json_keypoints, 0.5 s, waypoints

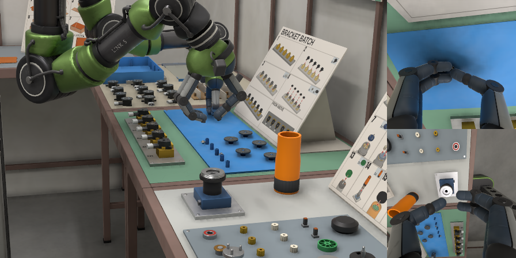R 333 -400 991, 0 0 -100, -100 -2 0, 17, tips 0 -17 129, 12 16 130, -12 16 131. L 542 283 809, 0 0 -100, -18 -98 0, 0, tips 0 7 129, 12 -8 131, -12 -6 130. Base. Camera 13 -1514 1311, 24 93 -28, 97 -25 2
{"right": {"points": [333.1, -400.3, 1110.7, 350.9, -399.8, 990.7, 314.2, -400.7, 990.8], "thumb": [0.0, -17.5, 129.5], "index": [11.5, 16.2, 130.4], "middle": [-11.5, 16.4, 130.5]}, "left": {"points": [542.0, 282.0, 929.0, 540.1, 272.7, 809.0, 543.7, 292.3, 809.1], "thumb": [0.0, 6.8, 128.8], "index": [11.5, -8.0, 130.9], "middle": [-11.5, -5.7, 129.8]}, "base": [0.0, 0.0, 0.000]}

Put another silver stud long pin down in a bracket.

{"right": {"points": [333.1, -400.2, 1110.7, 350.9, -399.8, 990.6, 314.1, -400.7, 990.8], "thumb": [0.0, -17.5, 129.4], "index": [11.5, 15.4, 131.0], "middle": [-11.5, 16.5, 130.4]}, "left": {"points": [460.6, 270.1, 991.4, 506.0, 269.8, 879.9, 516.0, 286.2, 885.7], "thumb": [0.0, 4.0, 127.8], "index": [11.5, -5.0, 129.2], "middle": [-11.5, -5.7, 129.5]}, "base": [0.1, 0.0, 0.000]}
